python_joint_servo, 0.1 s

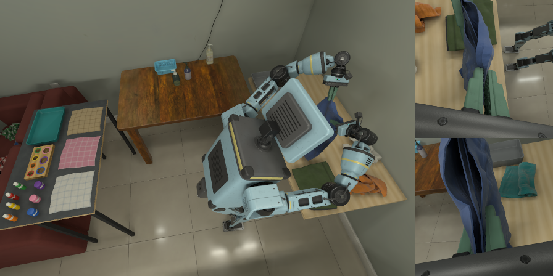R joints 111 5 -56 64 -67 72 -42, 543 126 1221, -14 87 -48, 99 17 1, 7. L joints 147 33 -94 54 -42 109 -68, 530 217 1309, -13 -50 -86, -96 27 -1, 5. Torso joints 440. Base. Camera -221 -523 2207, 5 55 -83, 99 -14 -4
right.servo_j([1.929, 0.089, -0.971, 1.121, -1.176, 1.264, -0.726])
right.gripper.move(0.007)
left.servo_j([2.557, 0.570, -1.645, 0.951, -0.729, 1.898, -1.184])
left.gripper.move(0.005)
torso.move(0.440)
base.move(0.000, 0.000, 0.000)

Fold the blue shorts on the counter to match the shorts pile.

right.servo_j([1.969, 0.103, -0.988, 1.131, -1.192, 1.287, -0.675])
right.gripper.move(0.006)
left.servo_j([2.564, 0.572, -1.644, 0.958, -0.723, 1.879, -1.140])
left.gripper.move(0.000)
